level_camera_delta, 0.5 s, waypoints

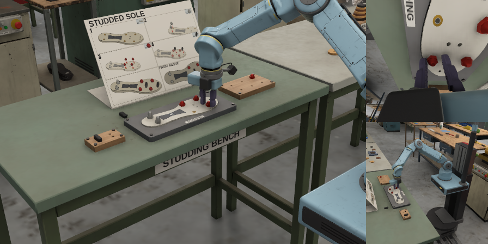R 71 690 1492, 0 100 1, -81 -1 58, 26. Base. Camera 1608, -1 45 89, 100 3 0

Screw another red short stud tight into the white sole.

R499500502500487500474 B500500500
